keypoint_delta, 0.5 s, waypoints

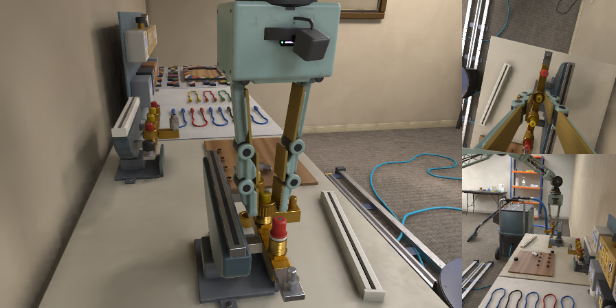R 50 228 398, 0 100 0, -97 0 -25, 30. Base. Camera 379, 0 39 92, 100 -1 0

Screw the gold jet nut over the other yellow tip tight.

R501500500487500465512500536 B500500500
